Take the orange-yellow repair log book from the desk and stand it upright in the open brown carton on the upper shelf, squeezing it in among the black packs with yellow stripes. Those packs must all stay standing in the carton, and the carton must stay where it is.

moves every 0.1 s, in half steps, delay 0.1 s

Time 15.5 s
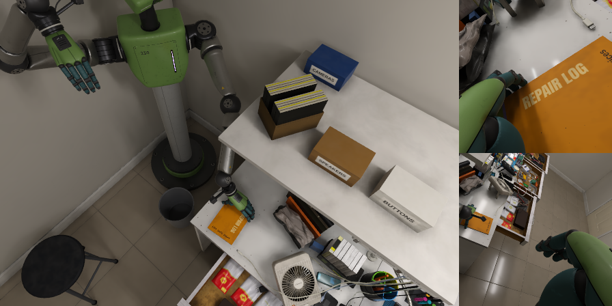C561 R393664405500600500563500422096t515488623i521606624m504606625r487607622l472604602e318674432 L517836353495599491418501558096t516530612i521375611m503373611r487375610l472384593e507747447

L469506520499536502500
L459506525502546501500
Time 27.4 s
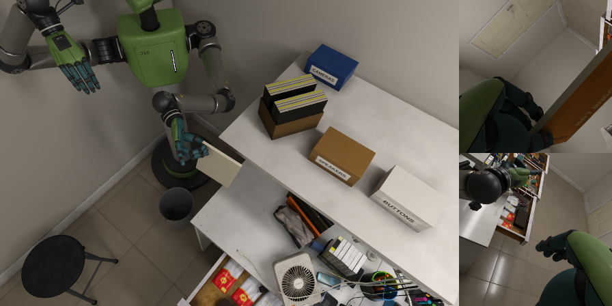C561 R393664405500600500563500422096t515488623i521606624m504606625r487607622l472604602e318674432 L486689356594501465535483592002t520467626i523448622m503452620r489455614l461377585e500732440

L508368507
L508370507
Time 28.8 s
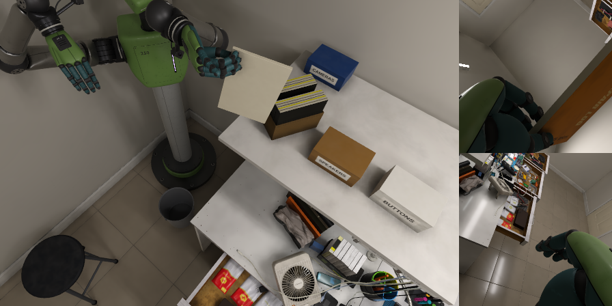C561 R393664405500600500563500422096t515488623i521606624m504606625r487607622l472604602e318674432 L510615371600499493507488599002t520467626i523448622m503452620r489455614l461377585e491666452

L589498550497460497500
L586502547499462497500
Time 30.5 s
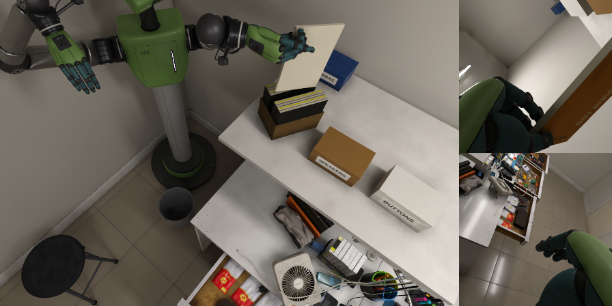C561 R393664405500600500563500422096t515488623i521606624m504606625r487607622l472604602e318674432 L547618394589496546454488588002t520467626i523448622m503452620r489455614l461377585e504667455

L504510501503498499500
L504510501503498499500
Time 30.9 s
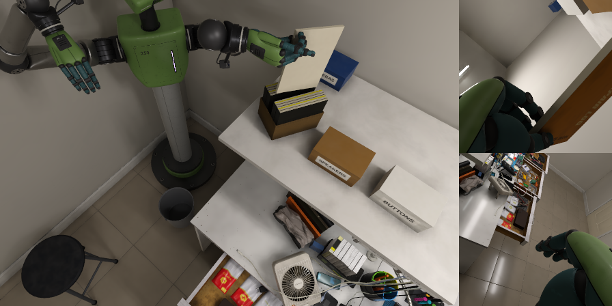C561 R393664405500600500563500422096t515488623i521606624m504606625r487607622l472604602e318674432 L547620394588494547452488587002t520467626i523448622m503452620r489455614l461377585e507669455

L502512501e509502505
L500510500502500501500
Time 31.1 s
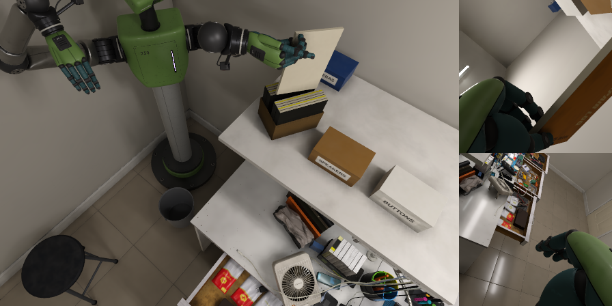C561 R393664405500600500563500422096t515488623i521606624m504606625r487607622l472604602e318674432 L548621394588494547452488587002t520467626i523448622m503452620r489455614l461377585e508670455

L500508500
L501512498
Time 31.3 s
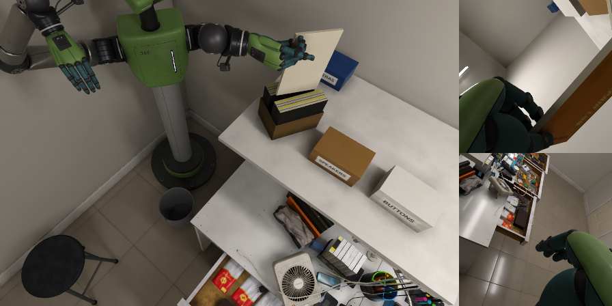C561 R393664405500600500563500422096t515488623i521606624m504606625r487607622l472604602e318674432 L548622394588494548452487587002t520467626i523448622m503452620r489455614l461377585e509670455

L503512499
L503510499
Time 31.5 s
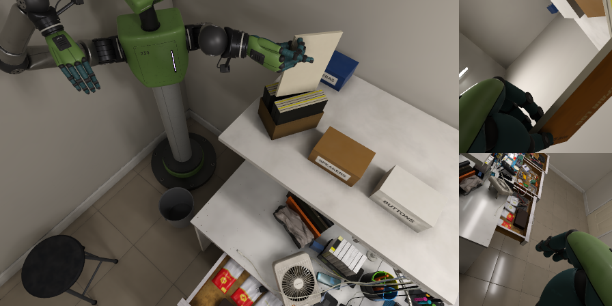C561 R393664405500600500563500422096t515488623i521606624m504606625r487607622l472604602e318674432 L548624394588494547452487587002t520467626i523448622m503452620r489455614l461377585e510671455

hold
L500502500
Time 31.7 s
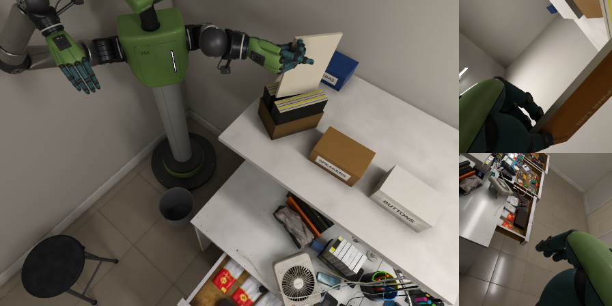C561 R393664405500600500563500422096t515488623i521606624m504606625r487607622l472604602e318674432 L548625394588494547452487587002t520467626i523448622m503452620r489455614l461377585e511672455

hold
L500500500502500501500
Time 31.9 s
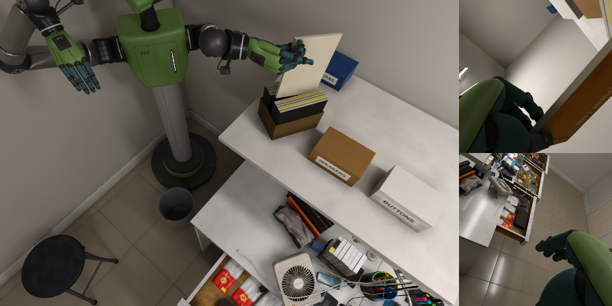C561 R393664405500600500563500422096t515488623i521606624m504606625r487607622l472604602e318674432 L548625394588494547452487587002t520467626i523448622m503452620r489455614l461377585e511672455

hold
hold
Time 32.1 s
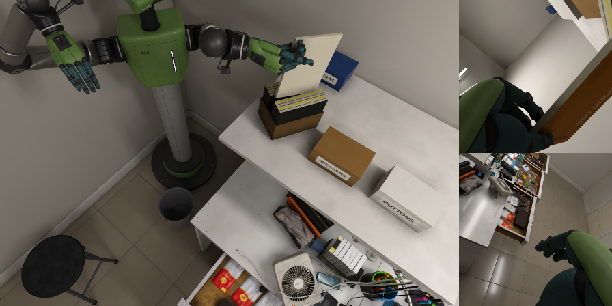C561 R393664405500600500563500422096t515488623i521606624m504606625r487607622l472604602e318674432 L548625394588494547452486587002t520467626i523448622m503452620r489455614l461377585e511672455

L501506498
L501516498
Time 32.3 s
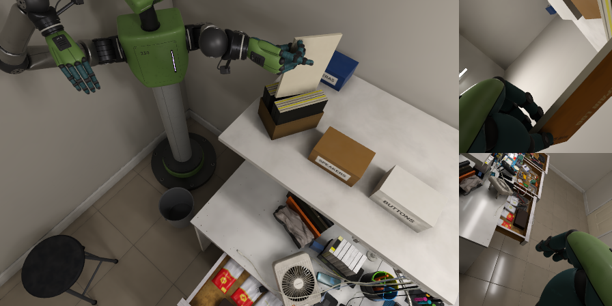C561 R393664405500600500563500422096t515488623i521606624m504606625r487607622l472604602e318674432 L548625394588494547452486587002t520467626i523448622m503452620r489455614l461377585e511672455

L503532497504498501500
L504542495506498502500
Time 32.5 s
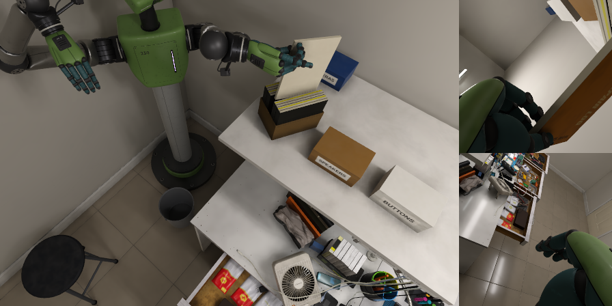C561 R393664405500600500563500422096t515488623i521606624m504606625r487607622l472604602e318674432 L548627393588494547452486587002t520467626i523448622m503452620r489455614l461377585e512673455

L502550492506500502500
L502556492504500501500
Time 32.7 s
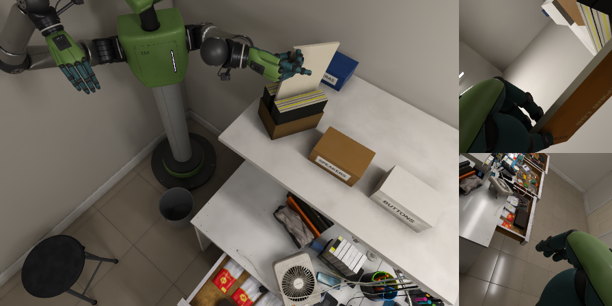C561 R393664405500600500563500422096t515488623i521606624m504606625r487607622l472604602e318674432 L548631393588493548452484586002t520467626i523448622m503452620r489455614l461377585e514675455

L502560494504500501500
L501562496504500501500
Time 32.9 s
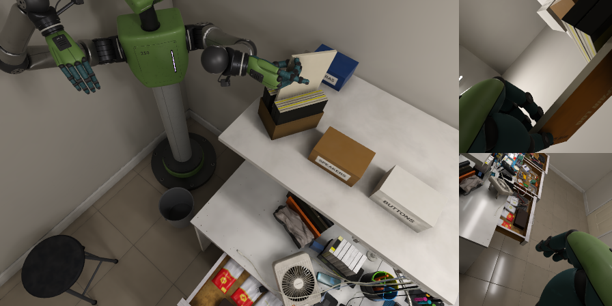C561 R393664405500600500563500422096t515488623i521606624m504606625r487607622l472604602e318674432 L549639392588493547452482586002t520467626i523448622m503452620r489455614l461377585e517679454

L497560497
L497556497
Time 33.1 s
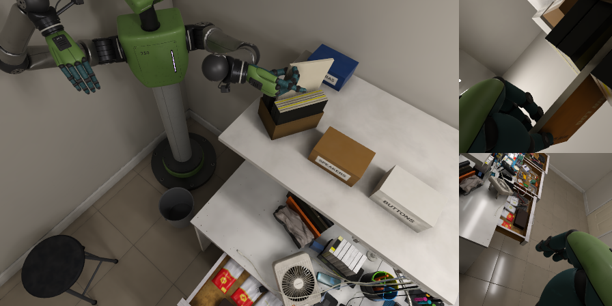C561 R393664405500600500563500422096t515488623i521606624m504606625r487607622l472604602e318674432 L549646392588493547453480586002t520467626i523448622m503452620r489455614l461377585e521684454

L498548499
L500538500499498502500
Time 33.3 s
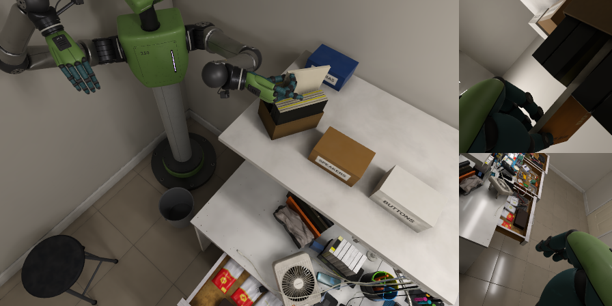C561 R393664405500600500563500422096t515488623i521606624m504606625r487607622l472604602e318674432 L548650391588493547453480586002t520467626i523448622m503452620r489455614l461377585e523687454

L496524499498498508500
L492516498496500511500e495498496
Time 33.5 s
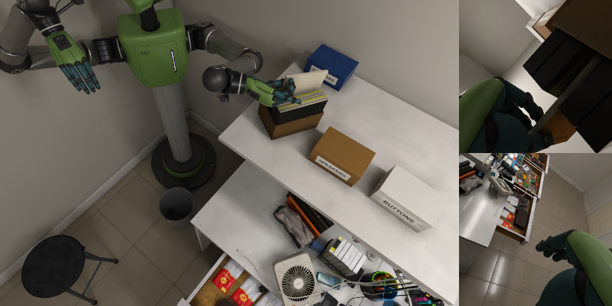C561 R393664405500600500563500422096t515488623i521606624m504606625r487607622l472604602e318674432 L548656391588494548452480586002t520467626i523448622m503452620r489455614l461377585e525690454

L489510496496500513500e491494495
L489510496495500515500e486494491
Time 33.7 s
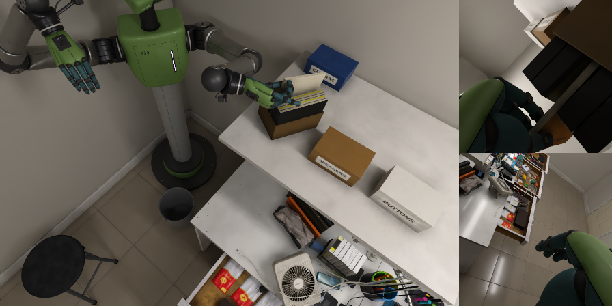C561 R393664405500600500563500422096t515488623i521606624m504606625r487607622l472604602e318674432 L547657391588499547453479586002t520467626i523448622m503452620r489456613l461377585e524690454

L487512494495500515500
L489510495495500515500m501499501r499497502
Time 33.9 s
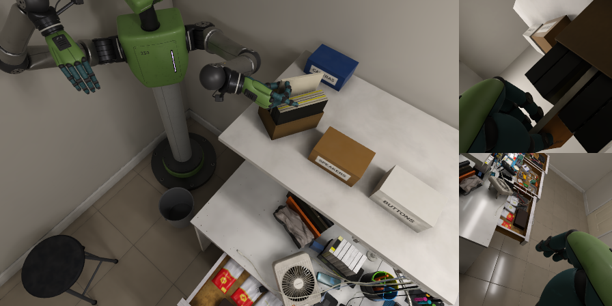C561 R393664405500600500563500422096t515488623i521606624m504606625r487607622l472604602e318674432 L545658390588505547455478586002t520467626i523448622m504452619r489456613l461377585e522689453

L493508496496500513500m501499502r498496504
L497508497497500510500m501499502r498495505
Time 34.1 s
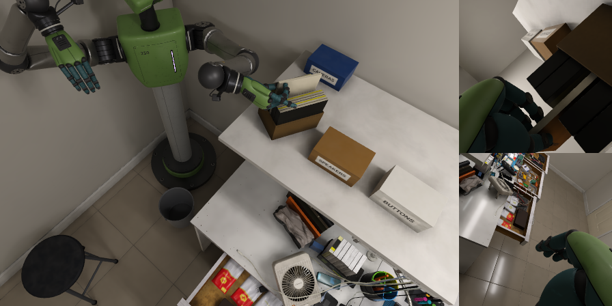C561 R393664405500600500563500422096t515488623i521606624m504606625r487607622l472604602e318674432 L544659390588510547456477587003t519467626i523448622m504451620r489454614l461377585e521689452

Lm501501501r498497503
L502502501m501504499r500501499
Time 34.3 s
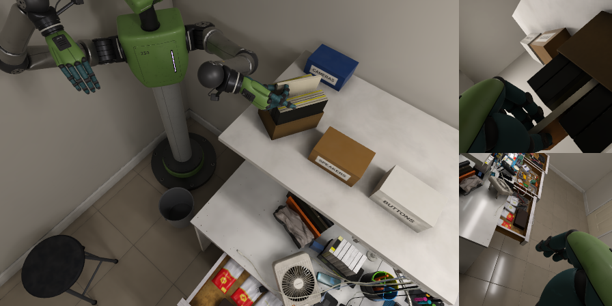C561 R393664405500600500563500422096t515488623i521606624m504606625r487607622l472604602e318674432 L543660390587512547456477587003t519467626i523448623m504450621r488452617l461377585e520689451

Lt500478493i497512494m501506497r501503497
hold
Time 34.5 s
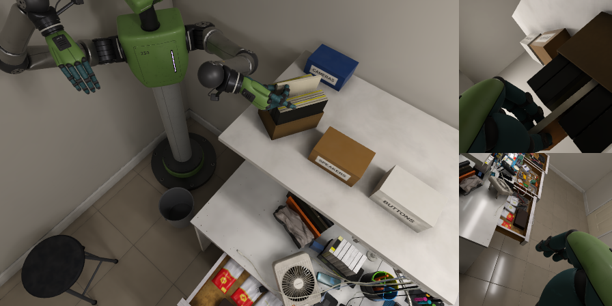C561 R393664405500600500563500422096t515488623i521606624m504606625r487607622l472604602e318674432 L543660389587513547456477587003t519467626i523448623m505450622r487452617l461377585e520689451

Lt498497499i501495501m500491502r500487505
Lt495520499i501493500m500492500r501487505
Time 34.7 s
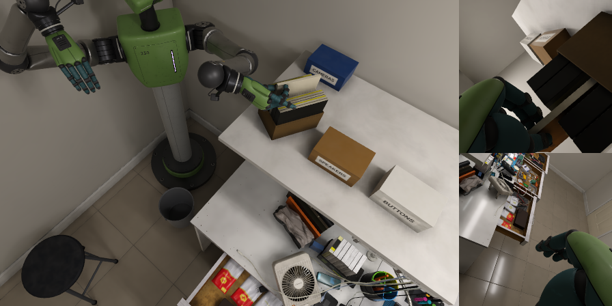C561 R393664405500600500563500422096t515488623i521606624m504606625r487607622l472604602e318674432 L544660390587513547456477587003t519467626i522448623m506450622r488453615l461377585e520689451

Lt496522499i502493500m500492499r501486505
Lt497525499i502493500m500491500r501488502
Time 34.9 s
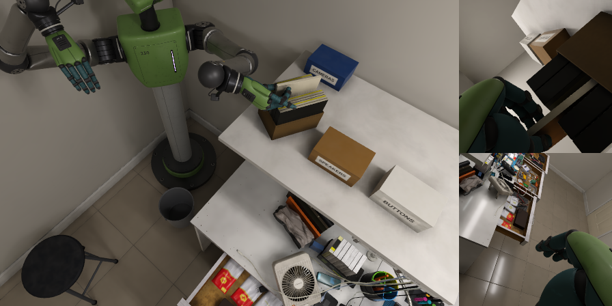C561 R393664405500600500563500422096t515488623i521606624m504606625r487607622l472604602e318674432 L544660390587513547456477587016t516474626i523443623m506443623r488442620l461377585e520689451

Lt497518497i500490501m500489502r500488502
Lt497506498i499487502m499487503r499488501
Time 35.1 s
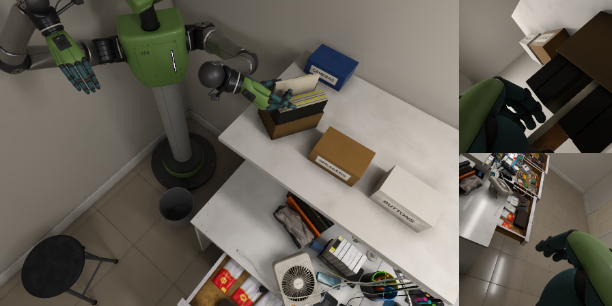C561 R393664405500600500563500422096t515488623i521606624m504606625r487607622l472604602e318674432 L544660390587513547456477587035t514489625i524439623m506439622r489435622l461377585e520689452

Lt498499499i498485502m499487503r499488500
Lt499495500i498489501m499487501r499488500
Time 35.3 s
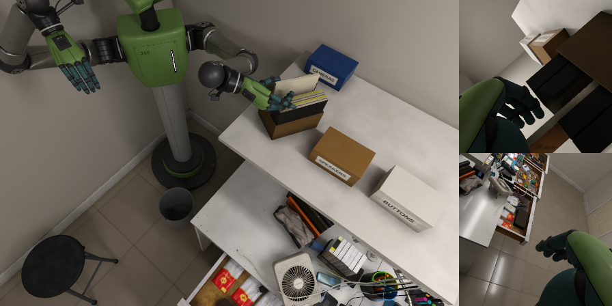C561 R393664405500600500563500422096t515488623i521606624m504606625r487607622l472604602e318674432 L544660390587513547456477587049t512494624i523431624m506430624r488428622l461377585e520689452

Li498494501m499487501r499488499
Lm499490500
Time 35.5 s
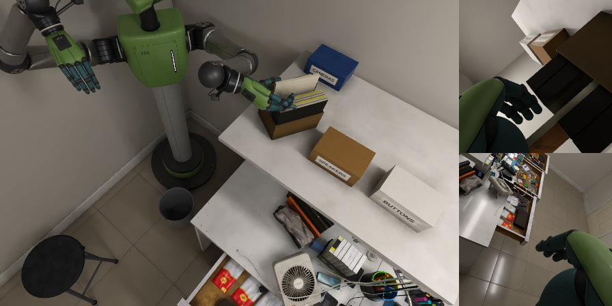C561 R393664405500600500563500422096t515488623i521606624m504606625r487607622l472604602e318674432 L544660390587513547456477587052t512491624i522424625m505424625r488422622l461377585e520689451

hold
hold
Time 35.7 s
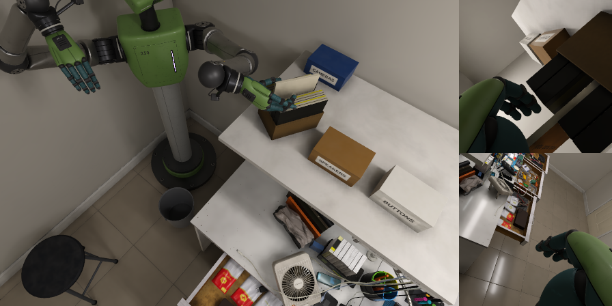C561 R393664405500600500563500422096t515488623i521606624m504606625r487607622l472604602e318674432 L544660390587513547456477587056t512489624i521422625m504416625r487415621l461377585e520689451

hold
L490496497
L479492494
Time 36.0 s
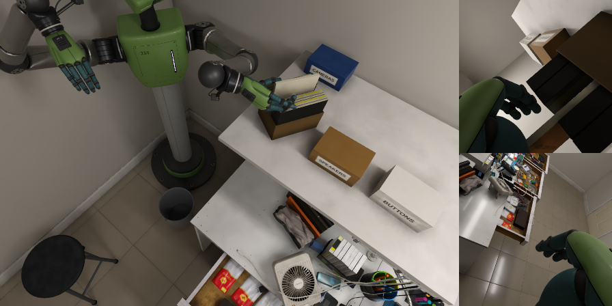C561 R393664405500600500563500422096t515488623i521606624m504606625r487607622l472604602e318674432 L544660390587513547456477587056t512489624i521422626m504414625r487414621l461377585e520689451

L462484488
L448478484e456470486
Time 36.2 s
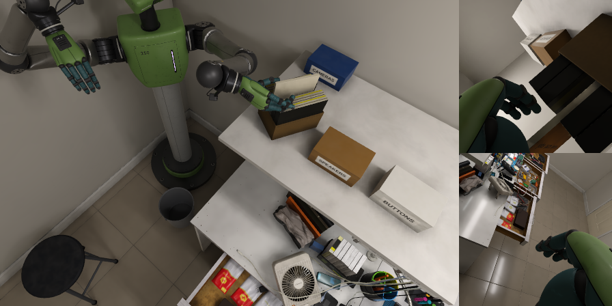C561 R393664405500600500563500422096t515488623i521606624m504606625r487607622l472604602e318674432 L542659389587513547456477587056t512489624i521422626m504414625r487414621l461377585e518688451

L444476485e457442504
L444476491e460432513
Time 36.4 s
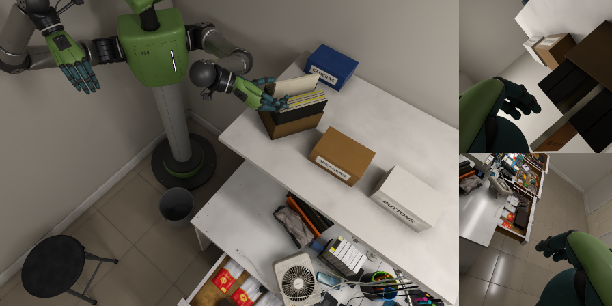C561 R393664405500600500563500422096t515488623i521606624m504606625r487607622l472604602e318674432 L536657387587513547456477587056t512489624i521422626m504414625r487414621l461377585e513685449

L445476496e457444510
L431474493e442450505
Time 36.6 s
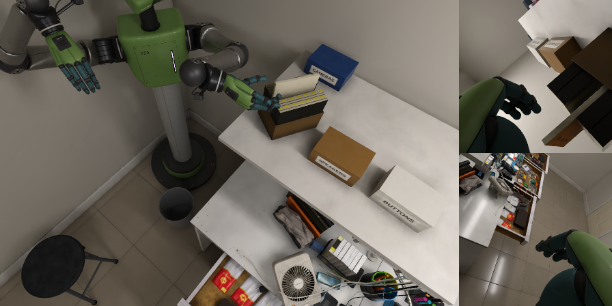C561 R393664405500600500563500422096t515488623i521606624m504606625r487607622l472604602e318674432 L530654386587512548456477587056t512489624i521422626m504414625r487414621l461377585e509678451

L418470494e427452500
L430474497e435468499
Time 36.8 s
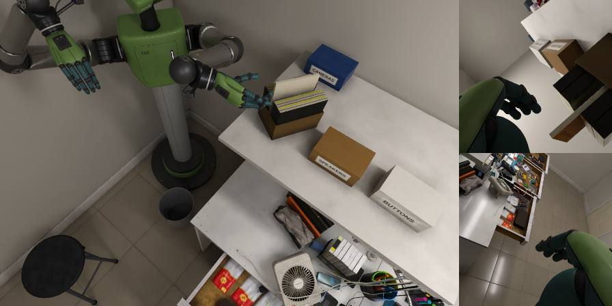C561 R393664405500600500563500422096t515488623i521606624m504606625r487607622l472604602e318674432 L525652386587513548456477587056t512489624i521422626m504414625r487414621l461377585e503672451

L454484499e455484497
L480492498
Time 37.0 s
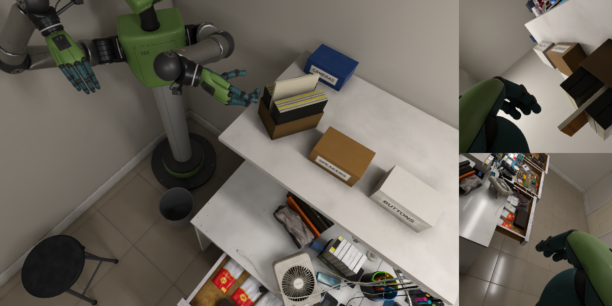C561 R393664405500600500563500422096t515488623i521606624m504606625r487607622l472604602e318674432 L516649385587513547456477587056t512489624i521422626m504414625r487414621l461377585e495669451

hold
L498500499
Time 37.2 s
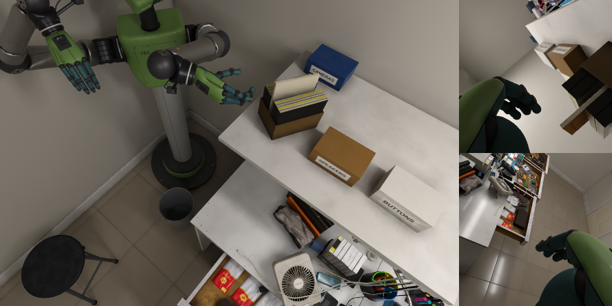C561 R393664405500600500563500422096t515488623i521606624m504606625r487607622l472604602e318674432 L512647385587513548456477587056t512489624i521422626m504414625r487414621l461377585e492668451

hold
hold
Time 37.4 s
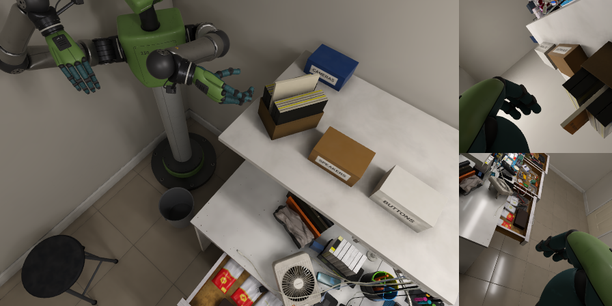C561 R393664405500600500563500422096t515488623i521606624m504606625r487607622l472604602e318674432 L512647385587513547456477587056t512489624i521422626m504414625r487414621l461377585e492668451

hold
hold
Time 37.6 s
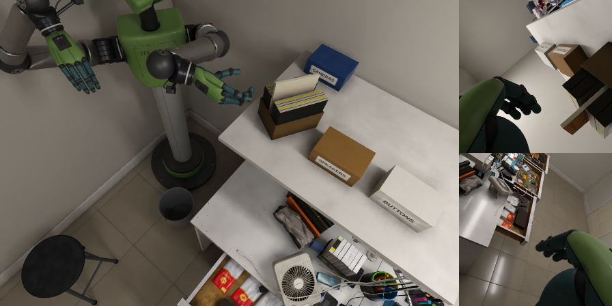C561 R393664405500600500563500422096t515488623i521606624m504606625r487607622l472604602e318674432 L512647385587513547456477587056t512489624i521422626m504414625r487414621l461377585e492668451

hold
hold
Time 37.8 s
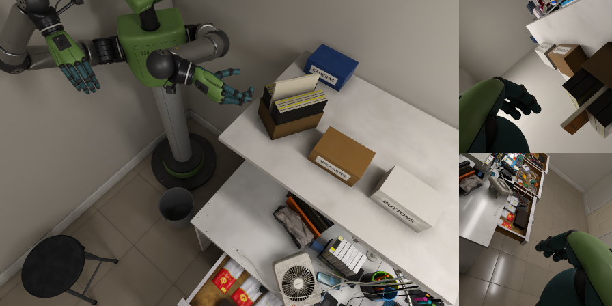C561 R393664405500600500563500422096t515488623i521606624m504606625r487607622l472604602e318674432 L512647385587513547456477587056t512489624i521422626m504414625r487414621l461377585e492668451

hold
hold
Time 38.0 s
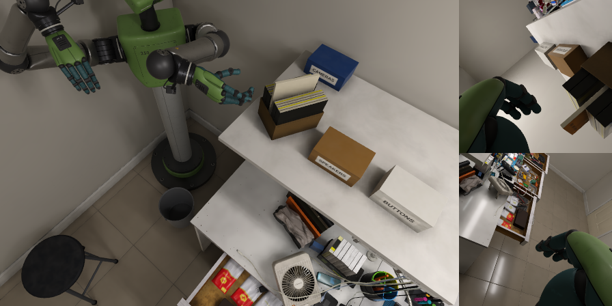C561 R393664405500600500563500422096t515488623i521606624m504606625r487607622l472604602e318674432 L512647385587513547456477587056t512489624i521422626m504414625r487414621l461377585e492668451

done
